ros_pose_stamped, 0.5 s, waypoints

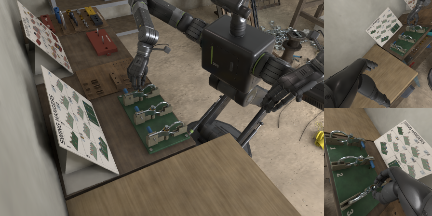R 450 -189 87, 0 -1 -100, 93 36 -1, 18, tips 15 31 124, 24 63 126, 6 63 125, -10 41 66, -22 40 59. L 326 366 312, 0 0 -100, -87 49 0, 96, tips 15 12 123, 21 -106 124, 4 -106 125, -13 -107 122, -28 -104 102. Base. Camera 999 546 861, -48 -52 -71, -75 67 2
right_pose: {position: {x: 0.4504, y: -0.1886, z: 0.0867}, orientation: {x: 0.564, y: 0.826, z: -0.004, w: 0.001}}
right_gripper: {position: 0.0177}
right_thumb: {thumb_x: 0.0147, thumb_y: 0.0306, thumb_z: 0.1240}
right_index: {index_x: 0.0236, index_y: 0.0632, index_z: 0.1256}
right_middle: {middle_x: 0.0062, middle_y: 0.0634, middle_z: 0.1252}
right_ring: {ring_x: -0.0097, ring_y: 0.0407, ring_z: 0.0658}
right_little: {little_x: -0.0216, little_y: 0.0396, little_z: 0.0595}
left_pose: {position: {x: 0.3255, y: 0.3658, z: 0.3117}, orientation: {x: 0.505, y: -0.863, z: -0.001, w: 0.001}}
left_gripper: {position: 0.0960}
left_thumb: {thumb_x: 0.0151, thumb_y: 0.0120, thumb_z: 0.1231}
left_index: {index_x: 0.0211, index_y: -0.1057, index_z: 0.1242}
left_middle: {middle_x: 0.0040, middle_y: -0.1062, middle_z: 0.1253}
left_ring: {ring_x: -0.0125, ring_y: -0.1069, ring_z: 0.1215}
left_little: {little_x: -0.0281, little_y: -0.1044, little_z: 0.1022}
base: {forward: 0.0000, left: 0.0000, turn_left: 0.000}

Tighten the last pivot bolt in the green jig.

right_pose: {position: {x: 0.4525, y: -0.1904, z: 0.0865}, orientation: {x: 0.194, y: 0.981, z: -0.002, w: 0.000}}
right_gripper: {position: 0.0175}
right_thumb: {thumb_x: 0.0148, thumb_y: 0.0312, thumb_z: 0.1240}
right_index: {index_x: 0.0241, index_y: 0.0636, index_z: 0.1255}
right_middle: {middle_x: 0.0062, middle_y: 0.0642, middle_z: 0.1253}
right_ring: {ring_x: -0.0097, ring_y: 0.0408, ring_z: 0.0652}
right_little: {little_x: -0.0219, little_y: 0.0397, little_z: 0.0591}
left_pose: {position: {x: 0.3257, y: 0.3660, z: 0.3116}, orientation: {x: 0.505, y: -0.863, z: -0.001, w: 0.001}}
base: {forward: 0.0000, left: -0.0001, turn_left: 0.000}
